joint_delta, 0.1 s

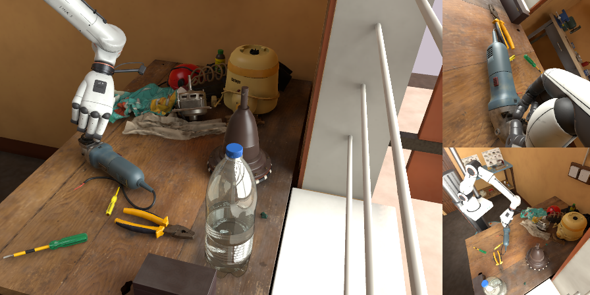R joints -22 39 101 -54 87 100, 510 75 828, -29 0 -96, -3 -100 1, 0, tips 24 55 155, 26 77 157, 9 61 104, -14 57 93, -30 56 83. Torso joints 534. Base. Camera 711 -999 1511, 14 81 -56, 99 -15 3

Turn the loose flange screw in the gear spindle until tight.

R539533438561583540500t501505497i501496498m500499495r500500496l501501496 B500500500
